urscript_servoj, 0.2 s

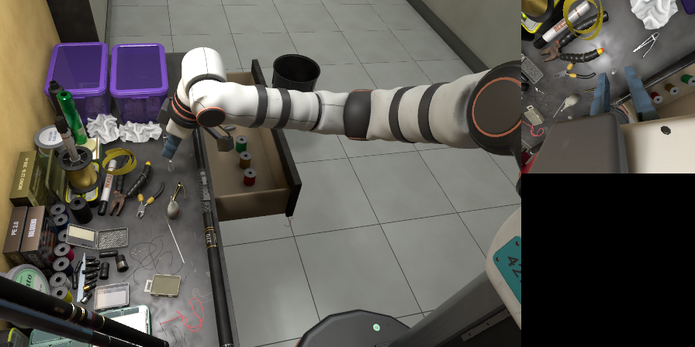R joints 11 47 92 39 -84 22, 461 -458 788, 33 -13 -93, -36 -93 0, 26. Torso joints 690. Camera 446 64 1344, -21 -61 -77, -97 21 10
servoj([0.1977, 0.8193, 1.6073, 0.6832, -1.4577, 0.3845])
rq_move(185)
set_torso([0.690])

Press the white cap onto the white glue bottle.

servoj([0.1966, 0.8167, 1.6046, 0.6816, -1.4544, 0.3825])
